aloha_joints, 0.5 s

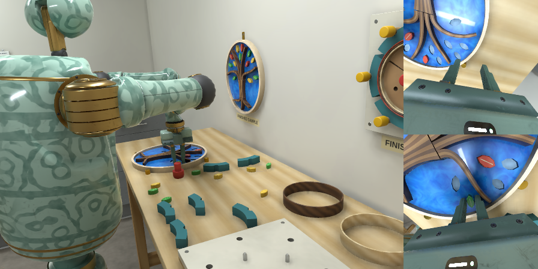R joints 96 -10 -106 72 -113 89 -12, 438 110 23, 0 0 -100, 93 -38 0, 21. L joints 96 48 -91 80 123 -106 52, 557 326 100, 0 0 -100, 24 97 0, 48. Torso joints 326. Base. Camera -104 -859 416, 54 80 -26, 81 -58 -8
[1.680, 0.838, -1.592, 1.400, 2.148, -1.854, 0.909, 0.43, 1.671, -0.174, -1.855, 1.256, -1.966, 1.549, -0.212, 0.19, 0.326, 0.000, 0.000, 0.000]

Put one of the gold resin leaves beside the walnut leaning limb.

[1.689, 0.794, -1.608, 1.465, 2.146, -1.844, 1.013, 0.43, 1.768, -0.128, -1.808, 1.329, -1.925, 1.615, -0.194, 0.19, 0.326, 0.000, 0.000, 0.000]
